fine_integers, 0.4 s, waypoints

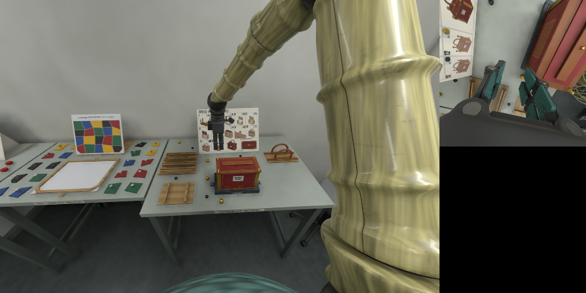R 748 -181 197, 0 -1 -100, -98 20 0, 40. Base. Camera 134 -23 648, 78 -21 -59, -26 -97 0
74812,-18085,19652,19816,-24281,178,3965,0,0,0

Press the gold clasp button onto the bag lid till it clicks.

82380,-14340,12681,19834,-24321,221,3965,19,6,2
